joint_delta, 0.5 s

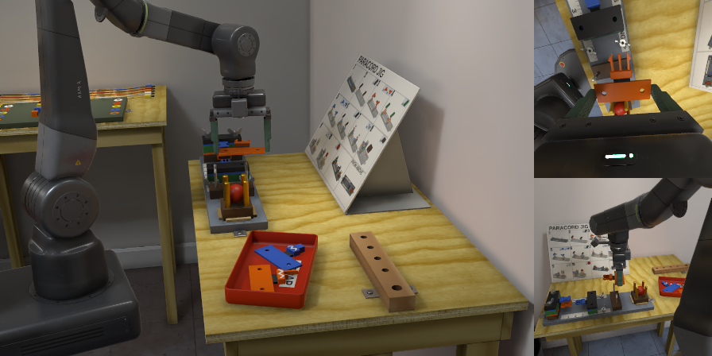R joints -15 15 94 -1 71 -53, 452 33 959, 1 -1 -100, 93 -37 1, 99. Torso joints 338. Base. Camera -15 -1214 1395, 36 86 -36, 92 -40 -2

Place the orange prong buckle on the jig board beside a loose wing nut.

R455500544509458472494 B500500500
